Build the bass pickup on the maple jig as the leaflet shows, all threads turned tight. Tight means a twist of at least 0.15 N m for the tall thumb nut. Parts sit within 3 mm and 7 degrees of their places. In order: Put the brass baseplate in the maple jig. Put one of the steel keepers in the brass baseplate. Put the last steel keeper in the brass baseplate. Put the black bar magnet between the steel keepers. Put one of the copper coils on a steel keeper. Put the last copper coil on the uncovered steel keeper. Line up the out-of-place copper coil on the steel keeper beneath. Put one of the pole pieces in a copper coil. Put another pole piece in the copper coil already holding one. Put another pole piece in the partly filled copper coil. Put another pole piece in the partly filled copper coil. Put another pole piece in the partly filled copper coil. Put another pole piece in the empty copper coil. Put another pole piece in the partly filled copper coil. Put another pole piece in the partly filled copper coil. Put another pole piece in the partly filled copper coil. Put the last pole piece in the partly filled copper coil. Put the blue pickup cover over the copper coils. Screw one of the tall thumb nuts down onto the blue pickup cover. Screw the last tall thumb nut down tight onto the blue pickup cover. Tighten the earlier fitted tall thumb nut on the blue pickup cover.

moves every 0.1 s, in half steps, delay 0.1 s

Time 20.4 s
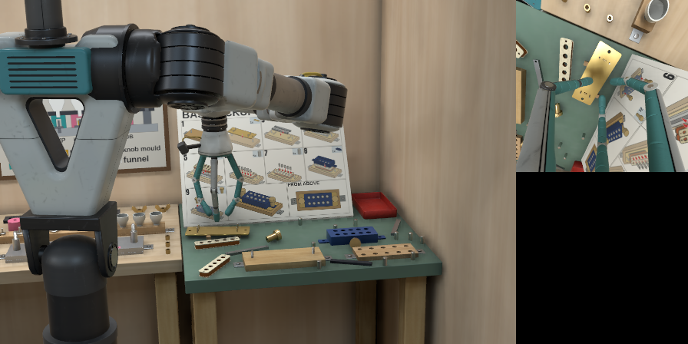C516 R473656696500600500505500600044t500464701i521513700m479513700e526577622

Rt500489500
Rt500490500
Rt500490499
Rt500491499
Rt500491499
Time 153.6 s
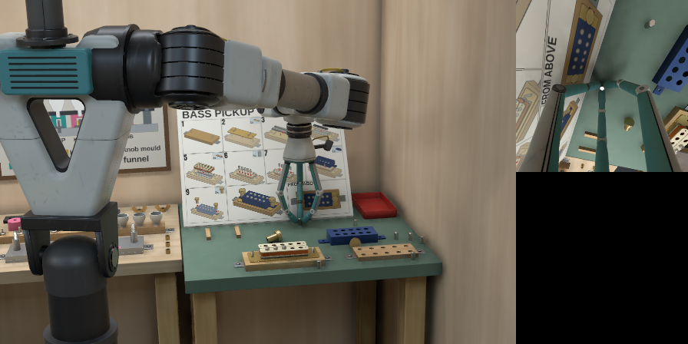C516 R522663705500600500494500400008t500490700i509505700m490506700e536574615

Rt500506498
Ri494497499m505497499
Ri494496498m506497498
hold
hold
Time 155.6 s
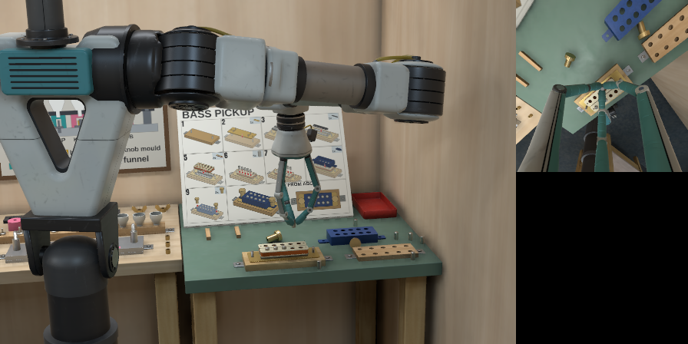C516 R515647651501600501546500411004t500493699i507505699m492505699e563563574

R489528443498484500500
R494524471
R495512487498496500500
R497504494
hold
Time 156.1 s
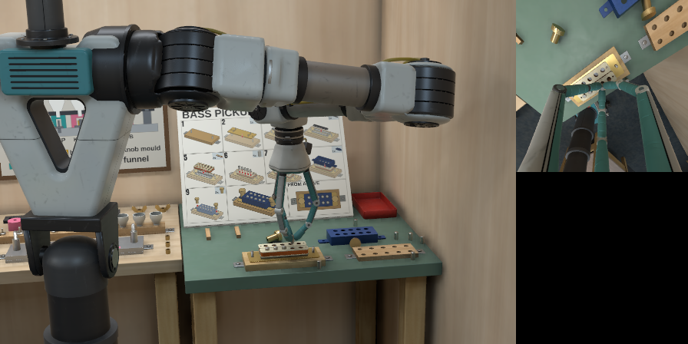C516 R514652644501600500552500415004t500493699i507505699m492505699e564564569

R498498498
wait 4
R500504500
R500510502500500502500
R500514502
R500514500
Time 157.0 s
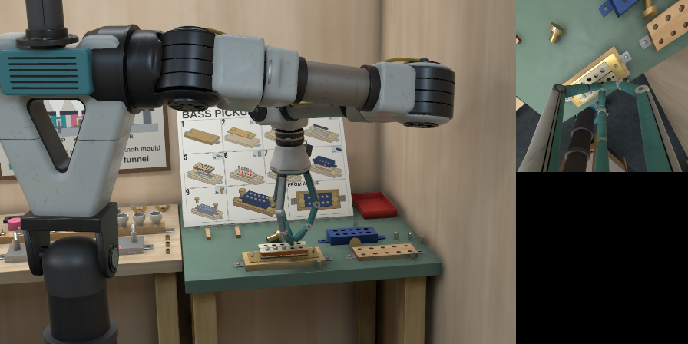C516 R514653644500600500552500415004t500493699i507505699m492505699e564564570

R498514500
R498512498
R498508498
hold
hold
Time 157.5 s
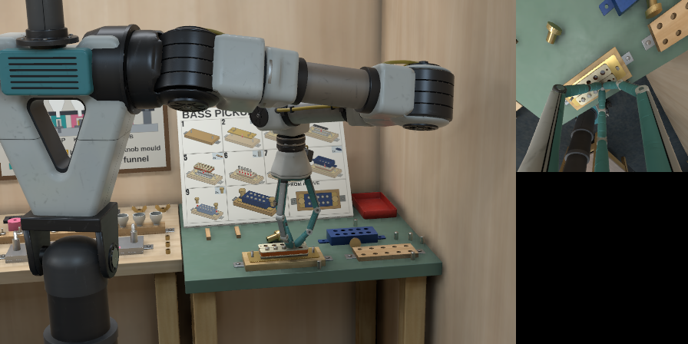C516 R515656644500600500552500415004t500493699i507505699m492505699e564565570

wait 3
Rt500512496i483489492m517491493
hold
hold
Rt500506498i491495496m508495497
Rt500501500i500501500m499500500
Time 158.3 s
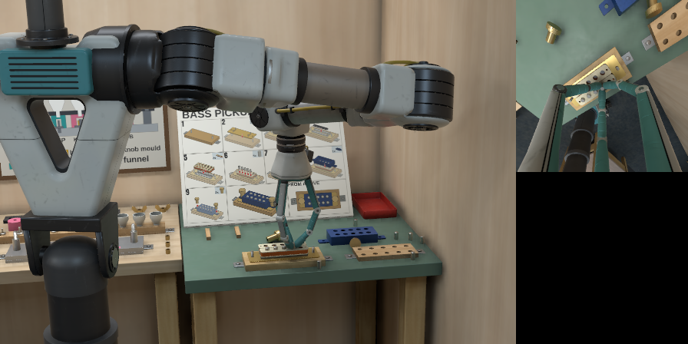C516 R515656644500600500552500415004t500493699i507504699m492505699e564565570

Rt500499500i501501500
Rt500498500i501501500m499501500
Ri502500500m499501500
Rt500498500i502501500m498501500
Rt500497500i503501500m497501500
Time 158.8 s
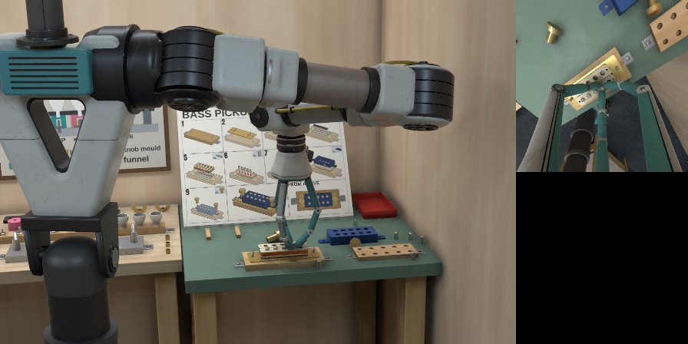C516 R515656644500600500552500415009t500490699i510506699m490506699e564565570

Rt500496500m498501500
Ri502501500
Rt500498500
hold
Rt500499500
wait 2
R498476498e504482497
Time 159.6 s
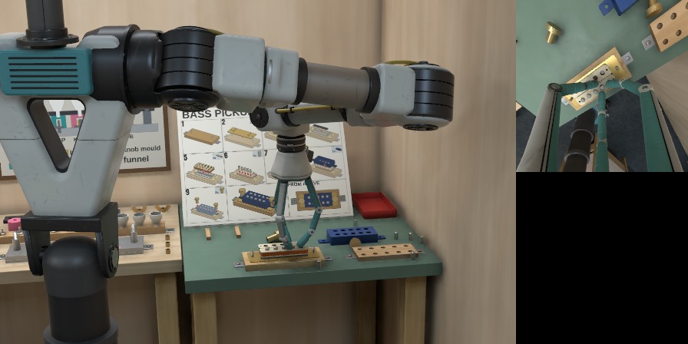C516 R515656644500600500552500415017t500485699i513508699m487507699e564565570

R500456502502502500500e505480493
R517440523502510500500e502478502
R536442548500522500500e499484514
R558456581500534500500
R570474603500542500500
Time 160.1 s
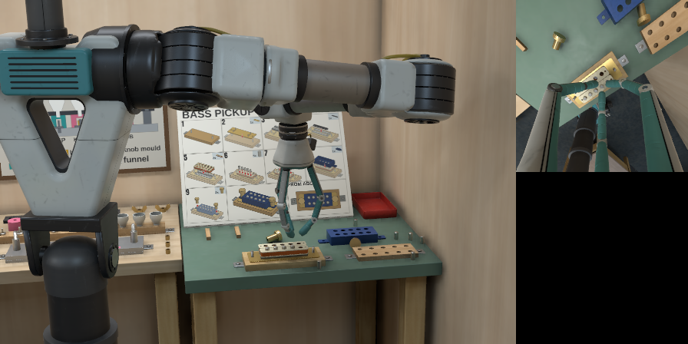C516 R519647651500600500544500410017t500485699i513508699m487507699e564561572

R578486613500546500500
R583492617500548498500
R585494618500548498500
R585496618502548498500
R583496619502548498500e459508583
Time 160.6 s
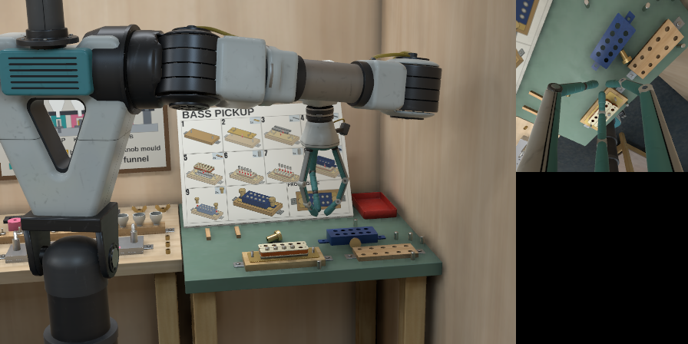C516 R536646674499600499513499401017t500485699i513508699m487507699e559564586

R583498615502548498500e452506589
R578504610502546498500e444504592
R569516597502540498500
R553532576502532498500
R538546552504522497500
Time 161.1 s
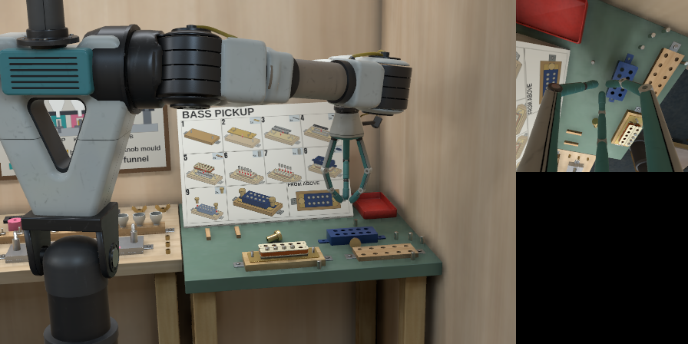C516 R551647694499600499485499401017t500485699i513508699m487507699e548565604

R522550528
R510548512504506497500
R502532502
hold
hold
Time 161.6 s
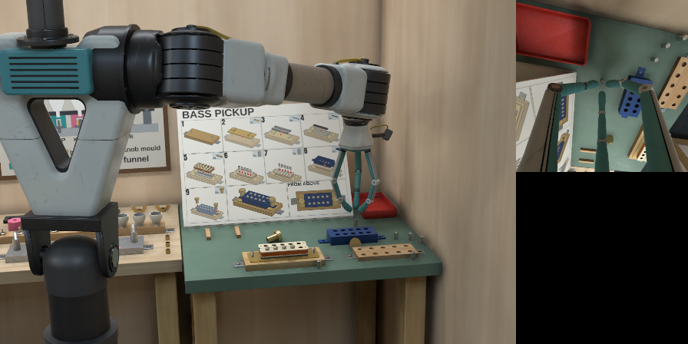C516 R555656700500600500477500403017t500485699i513508699m487507699e544569608

hold
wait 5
R495496497
hold
hold
R497496496
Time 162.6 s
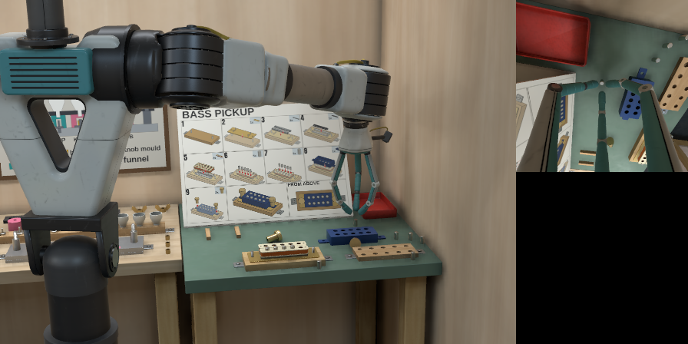C516 R555657700500600501477501403017t500485699i513508699m487507699e544569608

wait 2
R498512498498500500500
R498526498
R498534498
R498530498
R498518498500500498500
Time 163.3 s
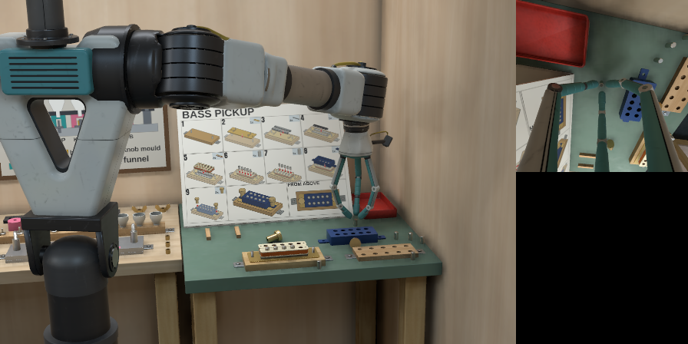C516 R555661700500600500477500403017t500485699i513508699m487507699e542571609

hold
hold
hold
hold
Rt500502500i498499500m502499500
Rt500504500i496497500m504498500
